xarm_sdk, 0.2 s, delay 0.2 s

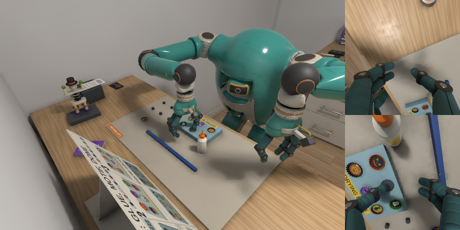R 465 2 40, 1 0 -100, 97 -26 1, 65, tips 0 -41 140, 12 40 142, -12 40 142. L 428 319 117, 0 0 -100, 89 -45 0, 34, tips 0 26 146, 12 -25 147, -12 -25 147. Base. Camera 880 442 557, -51 -63 -59, -75 66 -5
right.set_servo_cartesian([464.6, 2.2, 40.3, 179.3, -0.1, 75.2])
right.set_gripper_position(436)
right.move_thumb(0.0, -41.4, 140.3)
right.move_index(11.5, 40.4, 142.0)
right.move_middle(-11.5, 40.4, 142.0)
left.set_servo_cartesian([427.7, 319.1, 117.3, -179.9, 0.0, 63.5])
left.set_gripper_position(231)
left.move_thumb(0.0, 26.4, 145.9)
left.move_index(11.5, -24.9, 146.6)
left.move_middle(-11.5, -25.0, 146.7)
base.move(0.0, 0.0, 0.0)

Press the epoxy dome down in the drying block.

right.set_servo_cartesian([464.6, 2.3, 37.8, 179.3, -0.1, 75.2])
right.set_gripper_position(435)
right.move_thumb(0.0, -41.3, 140.3)
right.move_index(11.5, 40.9, 141.4)
right.move_middle(-11.5, 40.9, 141.4)
left.set_servo_cartesian([428.0, 319.0, 117.4, -179.9, 0.0, 63.5])
left.set_gripper_position(233)
left.move_thumb(0.0, 26.6, 146.1)
left.move_index(11.5, -25.0, 146.5)
left.move_middle(-11.5, -24.3, 146.6)
base.move(0.0, -0.1, 0.0)
